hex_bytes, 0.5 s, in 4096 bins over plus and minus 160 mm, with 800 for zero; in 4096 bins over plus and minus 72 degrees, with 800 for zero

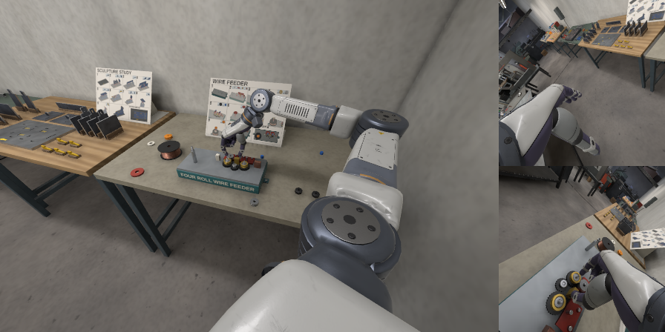R -62 398 558, -2 100 -1, -100 -2 5, 22, tips 15 22 124, 15 73 126, 6 44 74, -10 40 64, -21 39 59. L -591 -67 -114, 0 100 0, 81 0 -58, 96, tips 15 12 123, 21 -106 124, 4 -106 125, -13 -107 122, -28 -104 102. Base. Head -54 40. Camera 507, 0 64 77, 100 0 0

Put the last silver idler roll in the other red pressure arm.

DAE51392081A7F5525C6C800800800800800800800800800800800810800800800800800800800800800000800800800800800800800800800800800800800800800800800800800800
